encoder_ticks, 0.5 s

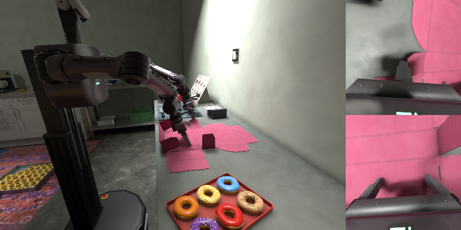R joints 88 14 -117 84 -54 -20 -24, 557 -34 18, 38 2 -92, 5 -100 0, 110. L joints 88 39 -114 71 -43 11 -49, 635 218 40, 26 -27 -92, 2 -96 29, 0. Torso joints 732. Base. Camera 469 -850 431, 2 95 -31, 100 -4 -6
3051,2210,722,3002,1434,1826,1774,110,3053,2487,748,2850,1555,2173,1489,0,732,0,0,2048

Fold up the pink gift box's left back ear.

3039,2203,715,2984,1448,1830,1763,110,3065,2382,784,2849,1505,2126,1569,0,731,0,0,2047
